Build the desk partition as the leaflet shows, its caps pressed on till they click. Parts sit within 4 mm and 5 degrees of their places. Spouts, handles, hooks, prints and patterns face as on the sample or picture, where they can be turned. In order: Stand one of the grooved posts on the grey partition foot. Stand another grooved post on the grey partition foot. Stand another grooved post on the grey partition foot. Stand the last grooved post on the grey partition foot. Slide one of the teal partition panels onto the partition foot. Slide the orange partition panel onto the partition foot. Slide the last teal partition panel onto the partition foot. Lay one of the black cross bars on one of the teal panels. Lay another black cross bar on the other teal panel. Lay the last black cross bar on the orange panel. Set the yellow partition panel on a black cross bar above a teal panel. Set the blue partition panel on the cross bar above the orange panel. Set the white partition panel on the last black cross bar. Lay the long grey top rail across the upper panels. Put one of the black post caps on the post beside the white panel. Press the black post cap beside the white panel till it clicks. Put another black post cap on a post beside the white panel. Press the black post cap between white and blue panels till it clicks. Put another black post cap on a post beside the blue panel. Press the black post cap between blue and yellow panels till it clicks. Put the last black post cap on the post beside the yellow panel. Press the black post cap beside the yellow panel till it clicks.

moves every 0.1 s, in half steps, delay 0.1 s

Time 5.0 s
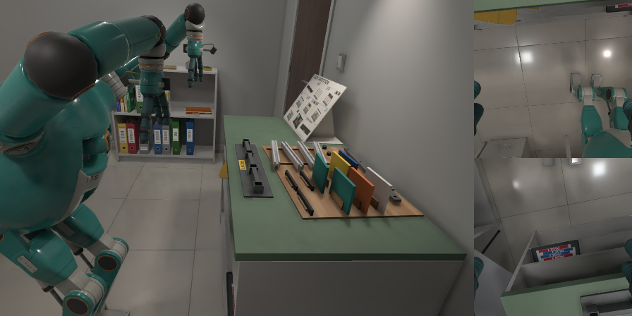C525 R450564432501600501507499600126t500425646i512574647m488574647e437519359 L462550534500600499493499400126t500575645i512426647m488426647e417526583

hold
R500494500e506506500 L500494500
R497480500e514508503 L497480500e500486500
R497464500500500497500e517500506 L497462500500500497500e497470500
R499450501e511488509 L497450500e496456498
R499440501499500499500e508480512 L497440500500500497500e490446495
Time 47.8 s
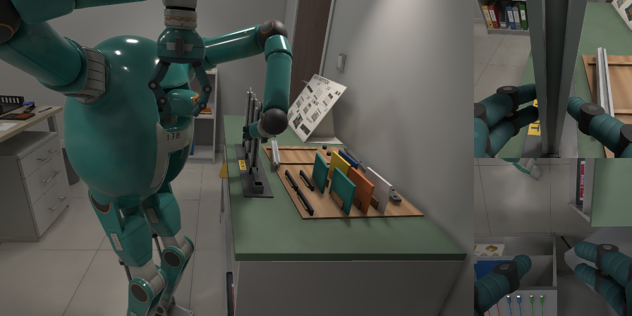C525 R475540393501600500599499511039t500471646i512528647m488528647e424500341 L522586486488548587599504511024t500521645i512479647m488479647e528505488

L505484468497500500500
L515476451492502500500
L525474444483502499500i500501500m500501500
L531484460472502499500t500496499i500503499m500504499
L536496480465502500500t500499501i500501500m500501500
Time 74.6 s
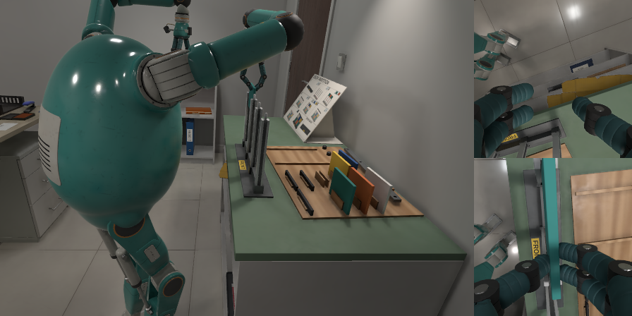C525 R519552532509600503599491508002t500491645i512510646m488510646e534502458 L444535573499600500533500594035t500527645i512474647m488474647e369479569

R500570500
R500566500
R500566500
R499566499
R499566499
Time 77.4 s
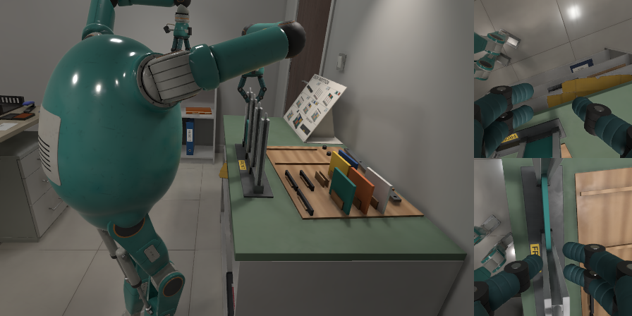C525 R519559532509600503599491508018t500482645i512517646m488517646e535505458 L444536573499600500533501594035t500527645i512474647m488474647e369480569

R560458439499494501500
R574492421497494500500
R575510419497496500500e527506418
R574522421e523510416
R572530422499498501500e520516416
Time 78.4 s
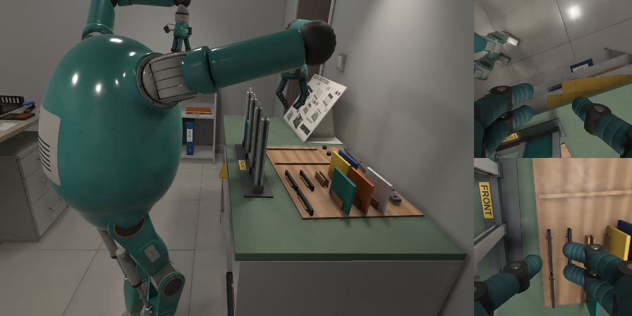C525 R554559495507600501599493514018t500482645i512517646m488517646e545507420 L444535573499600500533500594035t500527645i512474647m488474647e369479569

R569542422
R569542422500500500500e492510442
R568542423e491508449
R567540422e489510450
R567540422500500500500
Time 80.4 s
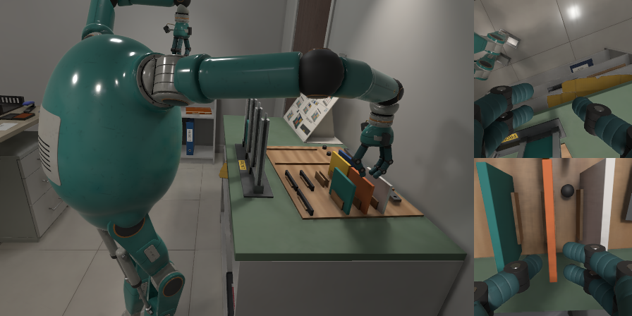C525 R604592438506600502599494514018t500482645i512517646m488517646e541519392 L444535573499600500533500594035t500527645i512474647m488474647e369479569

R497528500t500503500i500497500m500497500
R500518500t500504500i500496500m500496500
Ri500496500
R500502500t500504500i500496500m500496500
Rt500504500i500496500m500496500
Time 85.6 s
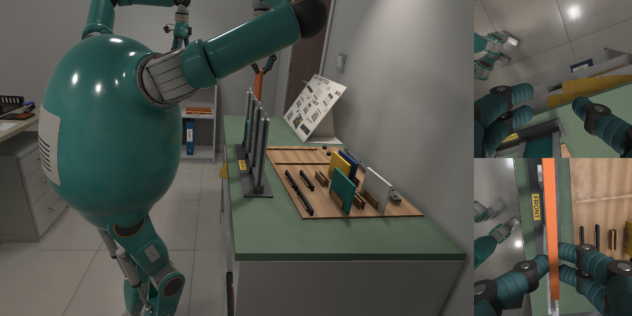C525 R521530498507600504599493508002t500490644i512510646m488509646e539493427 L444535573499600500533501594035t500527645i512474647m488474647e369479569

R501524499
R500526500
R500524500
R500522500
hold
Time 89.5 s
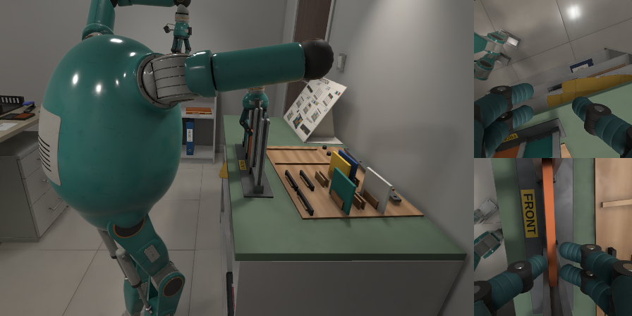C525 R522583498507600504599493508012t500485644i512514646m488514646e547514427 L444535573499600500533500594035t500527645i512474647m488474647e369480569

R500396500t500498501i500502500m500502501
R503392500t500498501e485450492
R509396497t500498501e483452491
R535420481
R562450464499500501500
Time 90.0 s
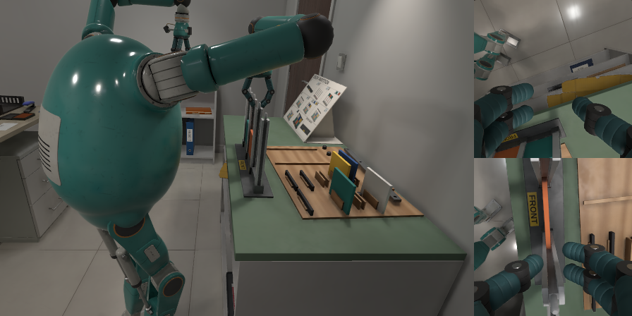C525 R522555498507600504599493508018t500482645i512517646m488517647e543502424 L444535573500600500533500594035t500527645i512474647m488474647e369479569

R580484451500498503500
R581508441
R579526432499498501500
R572534431497498500500
R569542430
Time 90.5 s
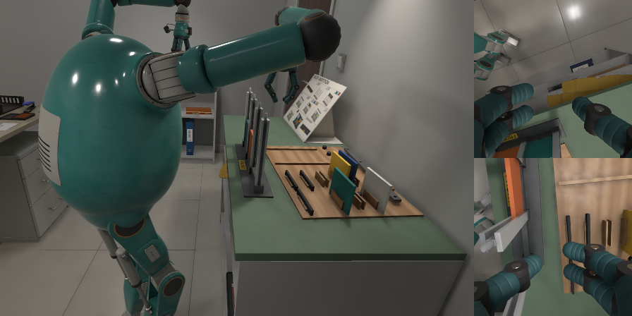C525 R542551484505600504599495510018t500482645i512517646m488517647e542504407 L444535573499600500533500594035t500527645i512474647m488474647e369479569

R565548432499498499500
R562552429
R559554431497498500500
R559554431
R559554431499498499500
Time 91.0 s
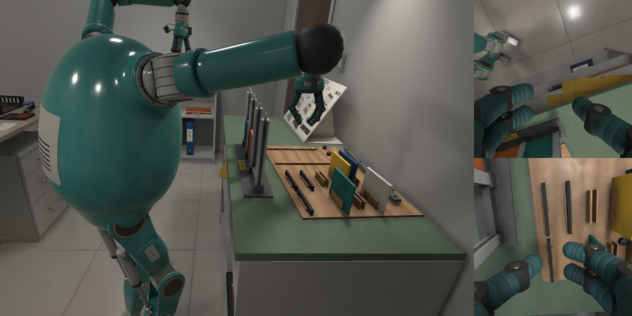C525 R560564465505600503599495511018t500482645i512517646m488517647e539509391 L444535573499600500533500594035t500527645i512474647m488474647e369479569

R561552433
R561554433500498500500
R563552433e491502478
R568550435
R566546442
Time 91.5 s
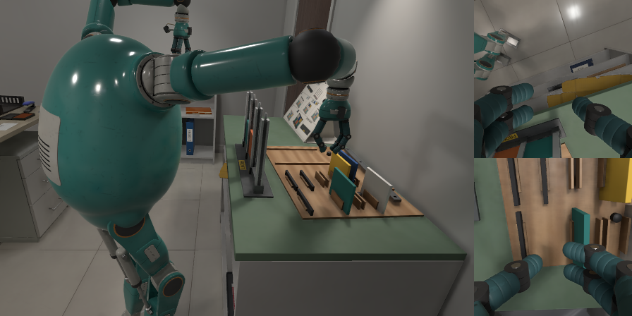C525 R576579447505600502599495513018t500482645i512517646m488517647e535511382 L444535573499600500533500594035t500527645i512474647m488474647e369479569

R559544448501498499500
R538540467
R518534484
R504518496
hold
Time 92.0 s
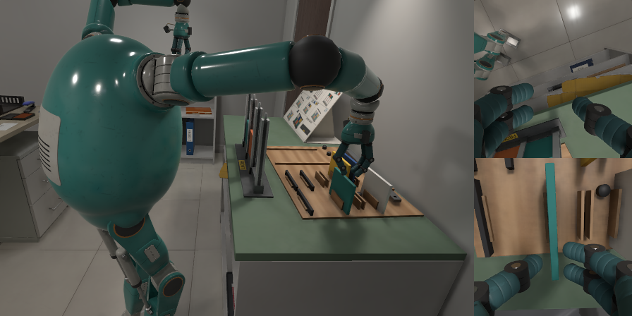C525 R589590436505600503599494514018t500482645i512517646m488517647e535514382 L444535573499600500533500594035t500527645i512474647m488474647e369479569

hold
R500514500
R503526500499500499500
R500530500
R500526500t500504500i500496500m500495500
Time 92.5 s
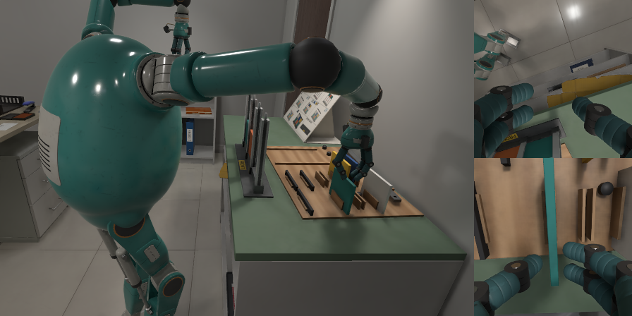C525 R590593436506600502599494514018t500482645i512517646m488517647e536515382 L444535573499600500533500594035t500527645i512474647m488474647e369479569

R500516500t500505500m500494500
R500508500t500505500i500495500m500494500
Rt500505500i500495500m500494500
Rt500505500i500495500m500494500
Rt500501500i500495500m500499499
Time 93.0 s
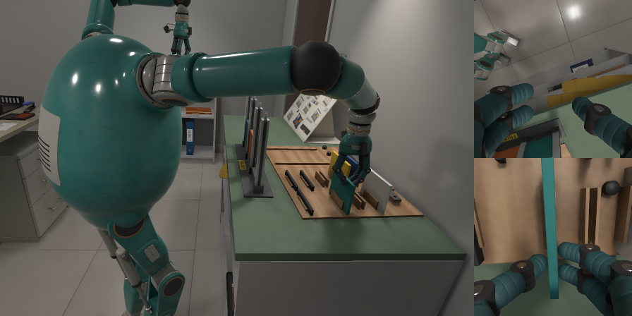C525 R590597436506600502599493514007t500487646i512512646m488511647e536516383 L444535573499600500533500594035t500527645i512474647m488474647e369479569

Rt500506497i500496498m500494497
Rt500518491i500487494m500485493
Rt500529483i500479489m500477488
R500496500t500531480i500477487m500474486
R500482500i500476487
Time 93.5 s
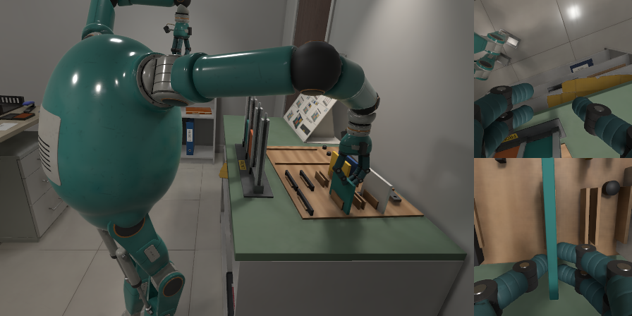C525 R590597436506600502599494514003t500489645i512510646m488509646e536516383 L444535573499600500533500594035t500527645i512474647m488474647e369479569

R500464500
R500438500
R500416500t500529481
R501402501
R497400503
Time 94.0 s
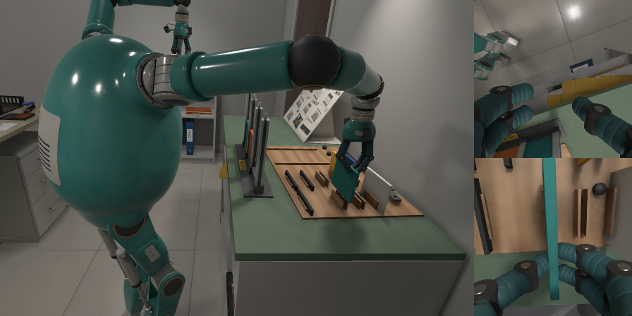C525 R590585436506600502599493514002t500490644i512510646m488509646e535513381 L444535573499600500533500594035t500527645i512474647m488474647e369479569

R480406516
R461418531499502501500
R442432543
R430446551500502500500
R426452555e498484510
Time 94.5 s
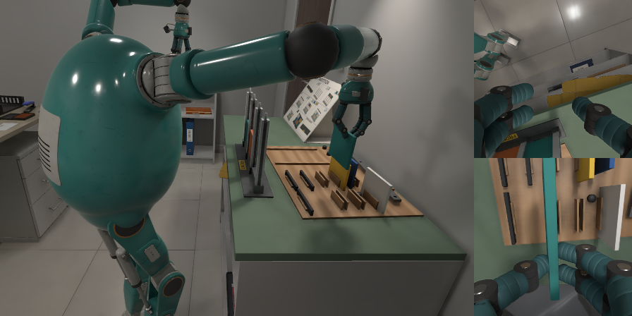C525 R582561442506600502599494513002t500490644i512510646m488509646e533509381 L444535573499600500533500594035t500527645i512474647m488474647e369479569

R426452555501502501500e502484517
R426450555e509486524
R426456555499502501500e513490532
R427448557500502500500e514484533
R426450555501502501500e514480542
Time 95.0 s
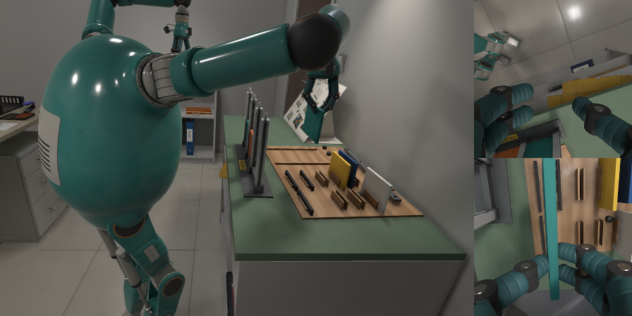C525 R562548456507600502599493511002t500490644i512510646m488509646e534505385 L444536573499600500533501594035t500527645i512474647m488474647e369479569

R426452555
R426450555500502500500
R427450554
R429452555501502501500
R433456551501504501500
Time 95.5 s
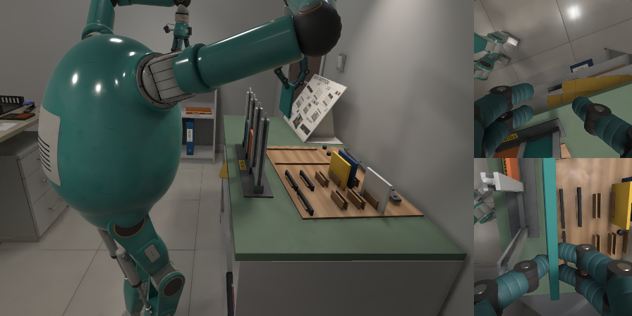C525 R541535471507600502599493510002t500490644i512510646m488509646e538500398 L444535573499600500533500594035t500527645i512474647m488474647e369479569

R442464543
R459484530
R477504516
R491508505e498496504
Re496492496
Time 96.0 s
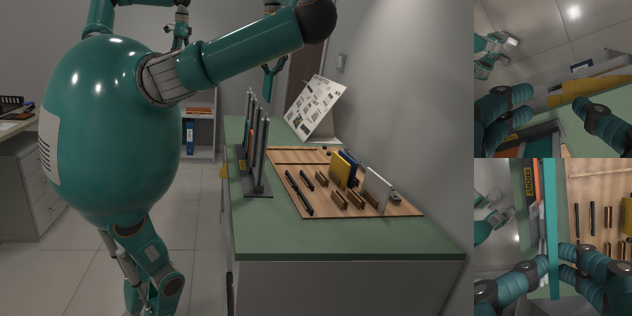C525 R528528480506600502599493508002t500490644i512510646m488509646e539495410 L444535573499600500533500594035t500527645i512474647m488474647e369479569

R500500500
hold
R500498497
R498502483
R494504467
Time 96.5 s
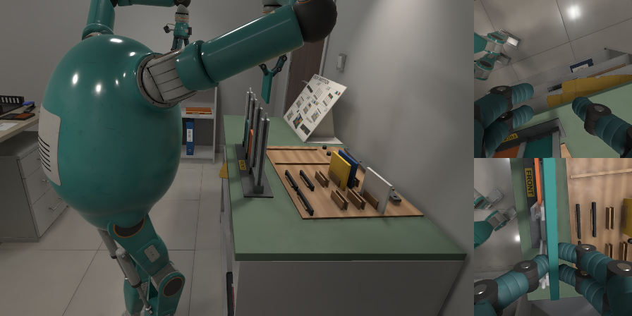C525 R527529480506600502599494508002t500490644i512510646m488509646e539494409 L444535573499600500533500594035t500527645i512474647m488474647e369479569

R489504450500500497500
R488504440500498497500
R488504443
R490504457
R495504474500500500500
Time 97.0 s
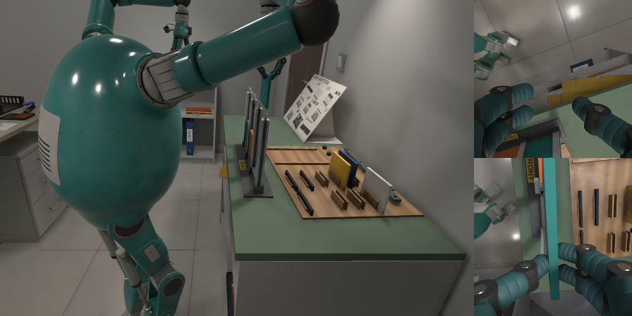C525 R525530468508600503599492509002t500490644i512510646m488509646e536496397 L444535573499600500533500594035t500527645i512474647m488474647e369479569

R498504486
R499510496
R499518499
R500524500
R500526500t500529482i500475486
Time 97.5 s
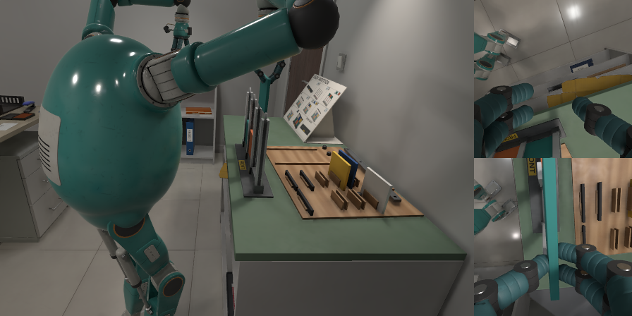C525 R524533464508600503599492509002t500490644i512510646m488509646e535497392 L444535573499600500533501594035t500527645i512474647m488474647e369479569

R500524500
R500520500
R500512500
R500504500
hold
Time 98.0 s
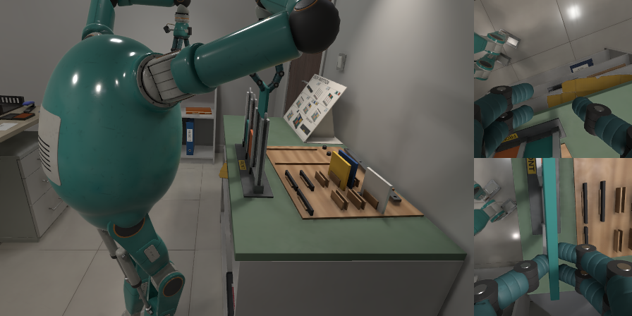C525 R524538464508600503599492509002t500490644i512509646m488509646e535499391 L444535573499600500533500594035t500527645i512474647m488474647e369479569

hold
R500516500
R500534500
R500552500
R500562500
R500566500
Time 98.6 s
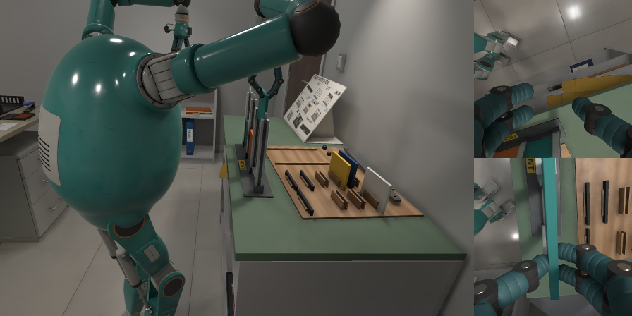C525 R524545464508600503599492509002t500490644i512509646m488509646e535501390 L444535573499600500533500594035t500527645i512474647m488474647e369479569

R500566500
R500566500
R499566499
R499566499
R499566501
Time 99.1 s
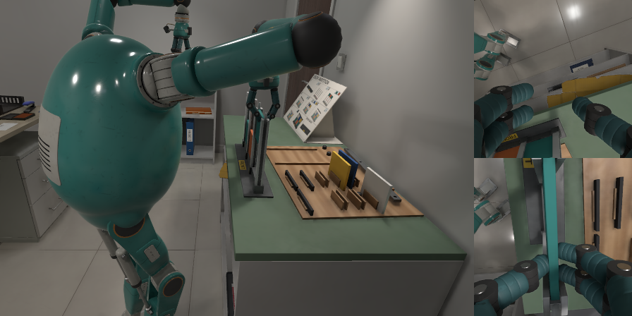C525 R524563464508600503599492509002t500490644i512509646m488509646e537505389 L444535573499600500533500594035t500527645i512474647m488474647e369479569

R499566501
R500566500e507512507
R499566499e507512510
R500560500e510522510
R500550500e510524507
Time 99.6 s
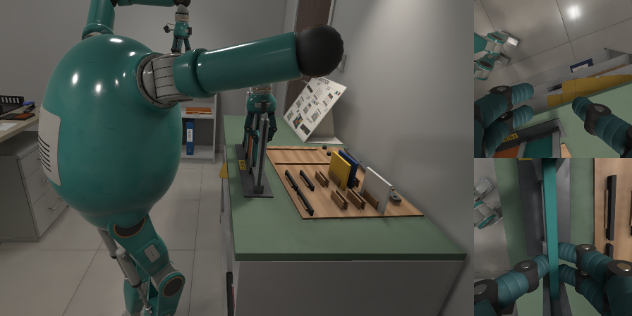C525 R524581464508600503599492509002t500490644i512509646m488509646e539510391 L444535573499600500533500594035t500527645i512474647m488474647e369479569

R500538500e507516507
R500524500
R499518499
hold
hold
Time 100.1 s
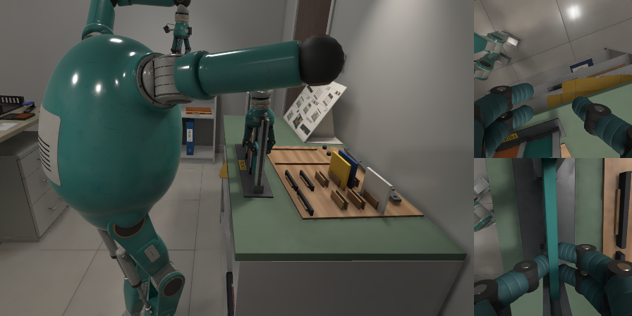C525 R524590464508600503599492509002t500490644i512509646m488509646e541514393 L444535573500600500533500594035t500527645i512474647m488474647e369479569

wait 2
Rt500522488i500480490m500480490
Rt500508496i500493497m500493497
Rt500499500i500501500m500501500
R500502500t500498500i500502500m500502500
R500484500t500497500i500503500m500503500
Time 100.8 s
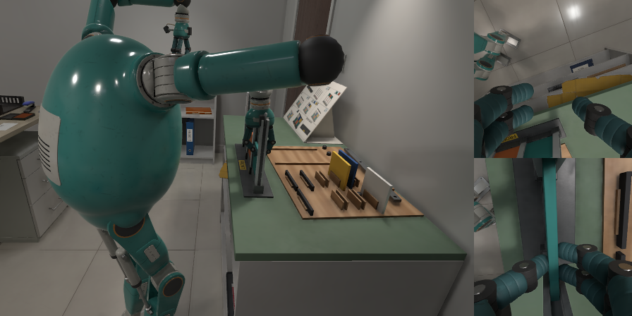C525 R524591464508600503599492509005t500488645i512511646m488511647e541514393 L444536573499600500533501594035t500527645i512474647m488474647e369479569

R500460500t500496500i500503500m500504500
R500430500t500494500i500505500m500506500
R500410500t500496500
R500396500t500497501m500503500
R501392501
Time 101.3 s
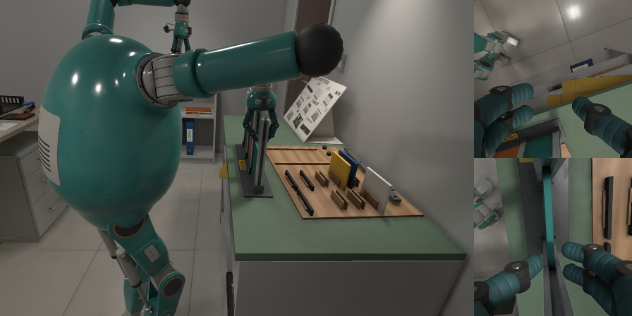C525 R524574464508600503599492509017t500482645i512516646m488517647e538509390 L444535573499600500533500594035t500527645i512474647m488474647e369479569

R507390502
R515400502
R549444503496502501500
R585492506494504503500e505502509
R596532495496502504500e502512496
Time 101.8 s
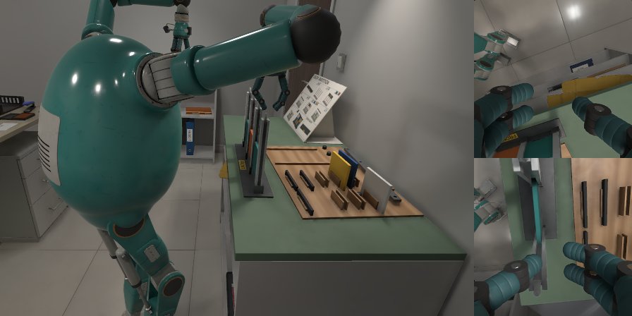C525 R531552465507600502599493508019t500481646i512517646m488518647e536503390 L443535573500600500533500594035t500527645i512474647m488474647e369479569

R594550481497500503500e498516483
R578566463
R564574451500498497500
R550580442500496497500
R538584438501494499500
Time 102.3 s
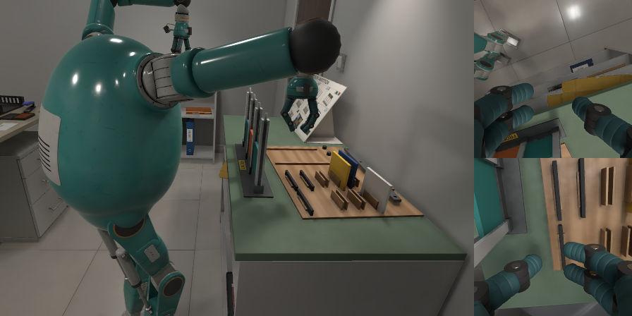C525 R553568457506600500600494508019t500481646i512517646m488518647e535507385 L444535573499600500533500594035t500527645i512474647m488474647e369479569

R528588436503494497500
R521588437503496497500
R516592438501496499500
R513592444
R510590449503498500500
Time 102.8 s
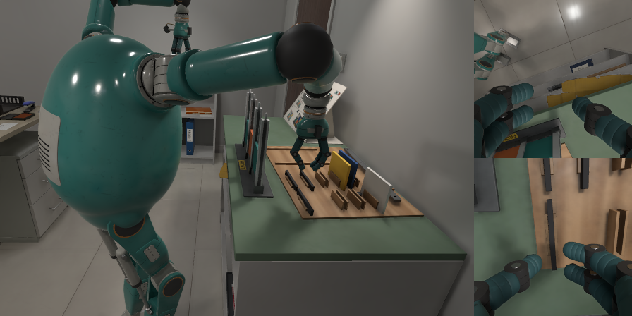C525 R560592440506600501599494513019t500481646i512517646m488518647e529510374 L444535573500600500533500594035t500527645i512474647m488474647e369479569

R507584455
R504566469
R502546487500498500500
R502524496
hold
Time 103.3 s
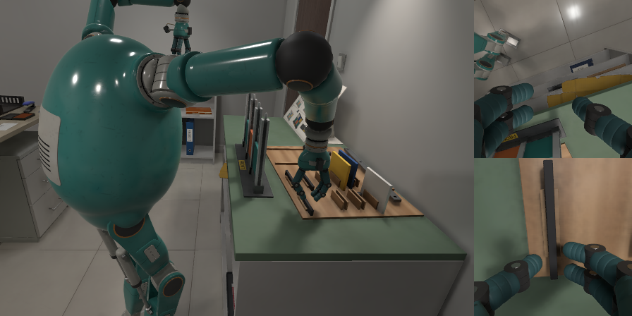C525 R562610432506600502599494514019t500481646i512517646m488518647e529513373 L444535573499600500533500594035t500527645i512474647m488474647e369479569

hold
hold
R500512503500502500500
R500524503
R500528500
R500524500t500505500i500496500m500495500
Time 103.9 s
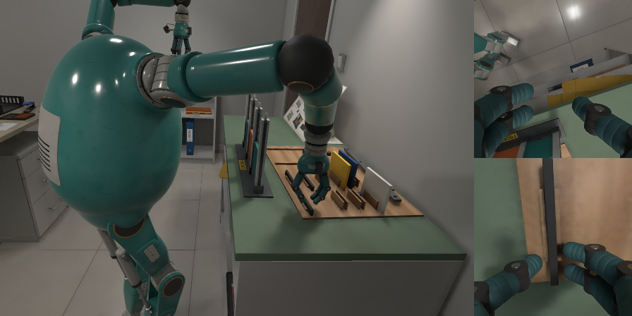C525 R561613432506600502599494513019t500481646i512517646m488518647e530514374 L444535573499600500533500594035t500527645i512474647m488474647e369479569

R500516500
Rt500506500i500496500m500495500
Rt500506500i500495500m500494500
R500500500t500505500m500495500
Rt500500499i500495500m500494500
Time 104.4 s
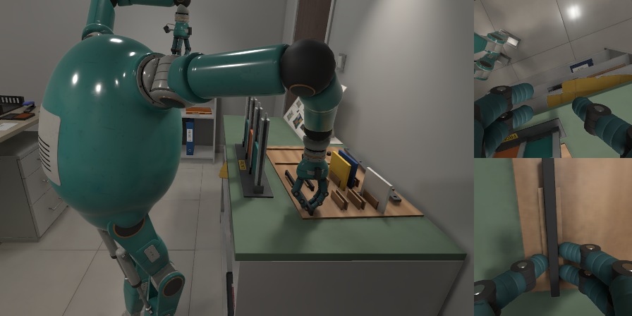C525 R562616432506600502599494513008t500488646i512513646m488512647e531515375 L444535573499600500533500594035t500527645i512474647m488474647e369479569

Rt500507497i500496499m500494498
Rt500520490i500487494m500485493
Rt500530482i500479489m500477487
Rt500531480i500476487m500474485
Rm500473485
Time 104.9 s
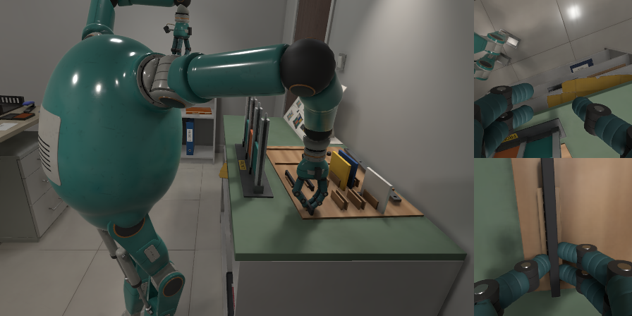C525 R562616432506600502599494513003t500491645i512511647m488511647e531515375 L444535573499600500533501594035t500527645i512474647m488474647e369479569

R500498500i500475486
R499484501
R499462501
R498432504
R495414510
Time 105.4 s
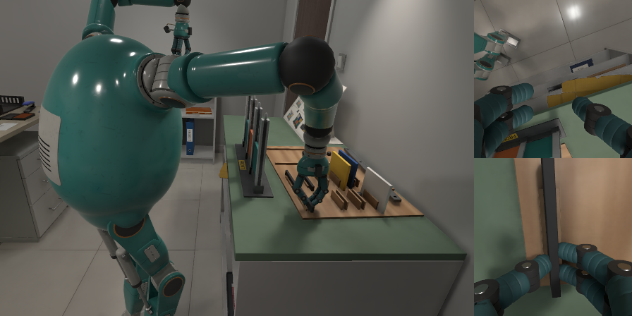C525 R562612432506600502599494513002t500491644i512510646m488510647e530514374 L444535573499600500533500594035t500527645i512474647m488474647e369479569

R486408529500502503500
R477410546
R477412554
R477414560501504501500
R478414559
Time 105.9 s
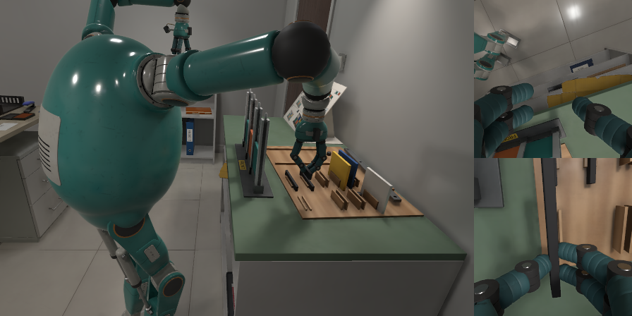C525 R557588441505600502599494513002t500491644i512510646m488510647e527509372 L444535573499600500533500594035t500527645i512474647m488474647e369479569

R478414559500504503500
R474414560500504503500e521488538
R468418560501504501500
R457420559
R447434557500502500500t500529482
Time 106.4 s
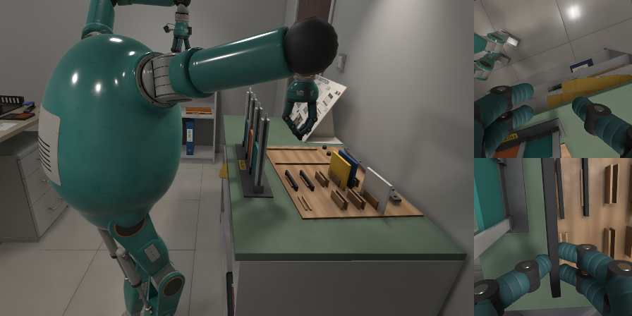C525 R550565457504600504600495509002t500491644i512510646m488510647e533507381 L444535573500600500533500594035t500527645i512474647m488474647e369479569

R440436559500502500500
R433442557499502499500
R432452550e517478563
R436464543499500499500e511474553
R454486529
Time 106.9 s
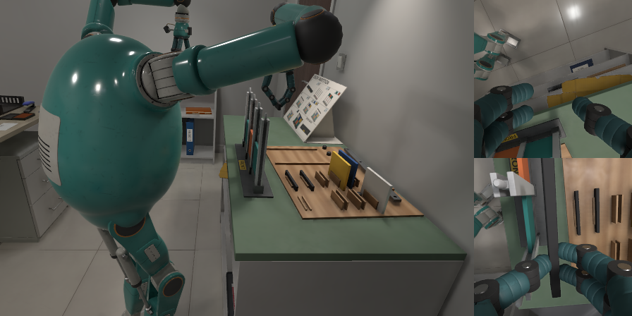C525 R533548471505600503600495507002t500491644i512510646m488510647e539503396 L444535573499600500533500594035t500527645i512474647m488474647e369479569

R474502516
R490510507
hold
hold
hold
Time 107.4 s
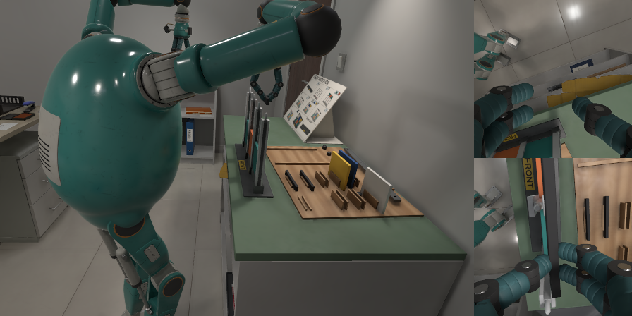C525 R526547476506600502600494507002t500491644i512510646m488510647e540501402 L444535573499600500533500594035t500527645i512474647m488474647e369479569

R498502489500500497500
R495504474
R493504460500500494500
R490504454502498493500
R490504460502498493500
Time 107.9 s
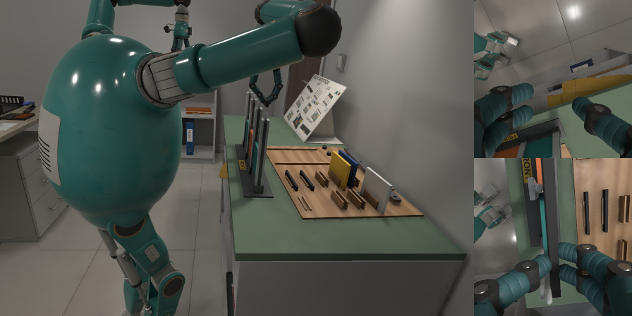C525 R525548470509600503599491507002t500491644i512510646m488510647e538501397 L444535573499600500533500594035t500527645i512474647m488474647e369479569

R494504473
R498504483
R500504492
R500510497t500528483i500475486m500473485
R499518499
